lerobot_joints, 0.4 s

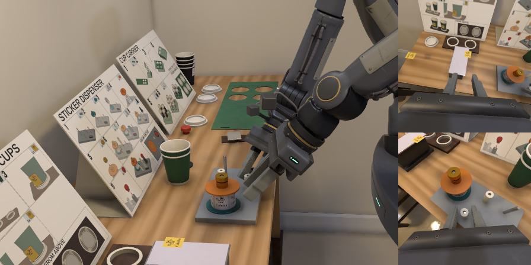R joints -42 47 -30 121 -45 -22 -151, 473 -4 858, 49 42 -77, 64 -76 0, 32. L joints 12 -3 4 132 109 -13 55, 434 292 997, 67 6 -74, 9 -100 0, 34. Torso joints 492. Base. Camera 349 1086 1444, 19 -90 -39, -98 -18 -7
{"right_j1.pos": -42.5, "right_j2.pos": 47.2, "right_j3.pos": -30.4, "right_j4.pos": 121.3, "right_j5.pos": -45.4, "right_j6.pos": -22.3, "right_j7.pos": -151.1, "right_grip.pos": 29, "left_j1.pos": 12.5, "left_j2.pos": -2.6, "left_j3.pos": 4.5, "left_j4.pos": 132.2, "left_j5.pos": 108.7, "left_j6.pos": -13.0, "left_j7.pos": 54.9, "left_grip.pos": 31, "t1.pos": 492.5, "forward.pos": 0.0, "left.pos": 0.0, "turn_left.pos": 0.0}

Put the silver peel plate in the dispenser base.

{"right_j1.pos": -42.2, "right_j2.pos": 43.5, "right_j3.pos": -30.2, "right_j4.pos": 123.3, "right_j5.pos": -47.4, "right_j6.pos": -20.6, "right_j7.pos": -150.5, "right_grip.pos": 31, "left_j1.pos": 12.5, "left_j2.pos": -2.6, "left_j3.pos": 4.5, "left_j4.pos": 132.2, "left_j5.pos": 108.6, "left_j6.pos": -13.0, "left_j7.pos": 55.0, "left_grip.pos": 31, "t1.pos": 492.5, "forward.pos": 0.0, "left.pos": 0.0, "turn_left.pos": 0.0}
